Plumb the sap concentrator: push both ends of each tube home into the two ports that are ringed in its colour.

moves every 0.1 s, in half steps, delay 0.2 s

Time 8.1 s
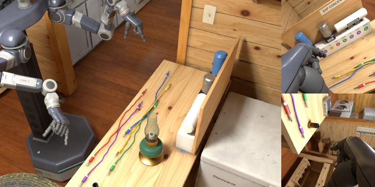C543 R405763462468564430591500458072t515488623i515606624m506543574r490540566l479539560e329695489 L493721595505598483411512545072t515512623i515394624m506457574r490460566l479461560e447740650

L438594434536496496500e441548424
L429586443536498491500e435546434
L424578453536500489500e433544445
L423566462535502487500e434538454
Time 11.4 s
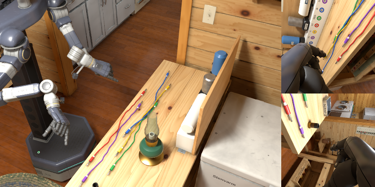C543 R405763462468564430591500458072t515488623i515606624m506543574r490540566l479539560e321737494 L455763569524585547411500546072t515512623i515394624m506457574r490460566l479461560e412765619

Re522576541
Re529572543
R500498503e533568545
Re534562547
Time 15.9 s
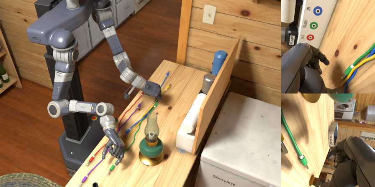C543 R466791452464564432588500453035t515511625i515579625m506543574r490540566l479539560e393780527 L521791557526585546413499550035t515489625i515421625m506457574r490460566l479461560e472772619

Rt500509500i500495500 Lt500491500i500505500
Rt500503499i500494499 Lt500497499i500507499
Rt502520494i503476492m500500498r500501498l500500498 Lt502480494i503525492m500500498r500499498l500500498
Rt500504499i500496499m500501500r500501500l501500500 Lt500496499i500504499m500500501r500499500l501500500
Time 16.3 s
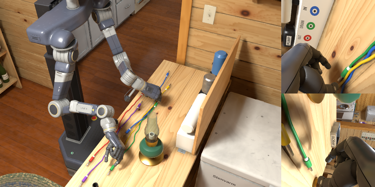C543 R466793452464564432588500453019t515523625i516569626m506543574r490540566l479539560e393780528 L522793556526585546413500550018t515477625i516431626m506457574r490460566l479461560e471772620

R498498501t501519495i502486495m500500499r500500499l501500499 Lt501482495i502513495m500500499r500500498l500500499
Rt499494503i498512504m500500501r500500501l500500501 L498498504t499506503i498488504m500500501r500500501l500500501
R500500503t500504500i500498500m500500499r500500499l500500499 L505500509
R501504502t499490503i498512503m500500501r500500501l500500501 L512504516r500500501
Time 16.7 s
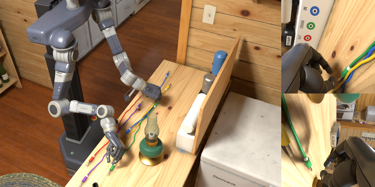C543 R466793452464564432589500453000t516535622i517555622m506544573r490541565l479539559e393780528 L522793556526585546413500550000t516465622i517445622m506457574r490459565l479461559e471772620

R503506500 L521508524500498500500
R501508502 L525512529
R501510502 L526516530499496498500i500499500
R501510502 L527520527499496498500
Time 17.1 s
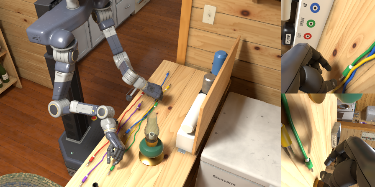C543 R467795451464564432589500453007t515531624i516563625m506544574r490540566l479539559e393780528 L524794559526585546413500549010t515471625i515436625m506457574r490459566l479461560e472773622

R501510502 L523524525
R501510502 L519526521500498500500
R500510503 L512524516
R498510501 L503518508
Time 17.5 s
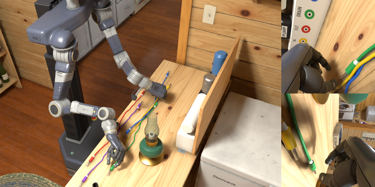C543 R467797451464564432588500453011t515528625i515565625m506544574r490540566l479539560e393780529 L530799565525585546412500547010t515472625i516435625m506457574r490459566l479461560e472775626

R498510501 L492510506
R498510501 L481502505
R500510503 L476500496
R500510503 L476500486
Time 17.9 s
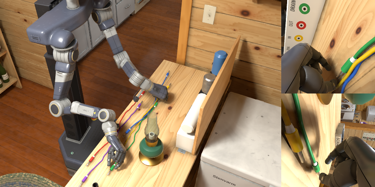C543 R467800451464564432588500453011t515528625i515565625m506544574r490540566l479539560e394781530 L532803567525585547411500546010t515471625i516435625m506457574r490459566l479461560e471776628

R500510500 L476498476
R500508500t500505500i500497501 L474498467
R500506503t500506500 L475498461
R498504504t500506500i500495500 L477500465
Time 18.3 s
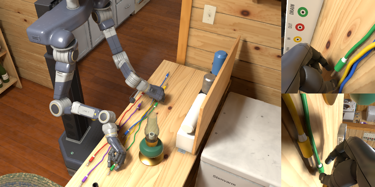C543 R467803451464564432588500453011t515528625i515565625m506544574r490540566l479539560e394781531 L526803564525585547412500547010t515471625i516435625m506457574r490459566l479461560e470776626

Rt501499500i501493500 L485500478t500501499
Rt500498500i501493500
Rt500502499i500498499
Rt501510498i501493497m500500499r500500499l500500499 Lt500497500i500504500
